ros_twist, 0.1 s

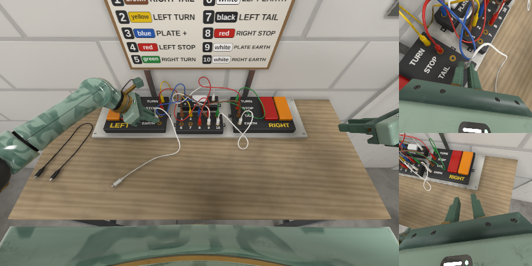R 386 -403 210, 56 24 -79, 41 -91 1, 26. L 511 167 78, 19 -55 -81, -94 -33 0, 11. Base. Head 0 57. Camera 107 0 606, 54 0 -84, 0 -100 0

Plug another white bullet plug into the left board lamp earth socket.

right_twist: {linear: {x: 0.000, y: 0.000, z: 0.000}, angular: {x: 0.00, y: 0.00, z: 0.00}}
right_gripper: {position: 0.026}
left_twist: {linear: {x: 0.000, y: 0.000, z: 0.000}, angular: {x: 0.00, y: 0.00, z: 0.00}}
left_gripper: {position: 0.000}
cmd_vel: {linear: {x: 0.000, y: 0.000}, angular: {z: 0.00}}
head: {pan: 0.00, tilt: 0.00}
